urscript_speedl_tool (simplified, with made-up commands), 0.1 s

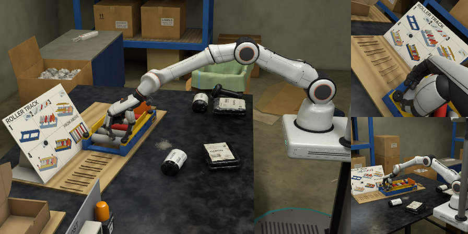R -249 881 1703, -8 100 -1, -99 -8 -8, 37, tips 21 37 177, 34 95 178, 9 95 178, -14 57 94, -31 56 84. Base. Camera 977, 0 42 91, 100 0 0

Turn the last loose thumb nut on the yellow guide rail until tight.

speedl(in_tool([0.080, -0.054, -0.006, 0.00, 0.00, 0.00]), a=5)
rq_move(188)
set_thumb([0.000, 0.000, 0.000])
set_index([0.000, 0.000, 0.000])
set_middle([0.000, 0.000, 0.000])
set_ring([0.000, 0.000, 0.000])
set_little([0.000, 0.000, 0.000])
set_base([0.000, 0.000, 0.00])
